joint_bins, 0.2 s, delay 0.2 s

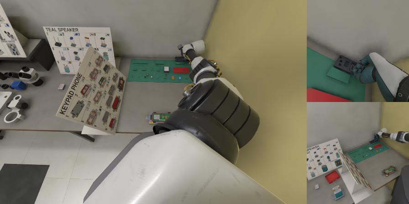R joints 17 54 35 42 -33 21, 329 -803 32, 8 -3 -100, 54 -84 7, 0, tips 15 42 123, 24 50 125, 6 53 124, -10 42 57, -22 41 52. Torso joints 448. Base. Head -50 60. Camera 33 -59 684, 32 -38 -87, -76 -64 0

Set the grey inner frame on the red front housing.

128 128 128 128 128 128 0 128 130 127 128 128 128 128 127 128 128 128 128 128 128 128 128 128 128 128 128 128
